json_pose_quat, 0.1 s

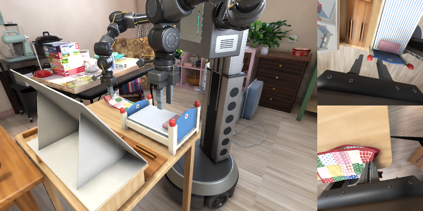R 549 -249 40, -2 3 -100, 51 -86 -4, 4. L 409 338 220, 0 0 -100, -86 -52 0, 40. Base. Camera 610 848 491, -29 -84 -46, -94 34 -3
{"right": {"position": [0.549, -0.249, 0.040], "rotation": [0.017, -0.963, -0.267, 0.006], "gripper": 0.004}, "left": {"position": [0.409, 0.338, 0.220], "rotation": [0.001, -0.871, 0.492, 0.001], "gripper": 0.040}, "base": [0.000, 0.000, 0.000]}

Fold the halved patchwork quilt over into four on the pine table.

{"right": {"position": [0.533, -0.220, 0.070], "rotation": [0.001, -0.964, -0.267, -0.001], "gripper": 0.000}, "left": {"position": [0.408, 0.339, 0.220]}}
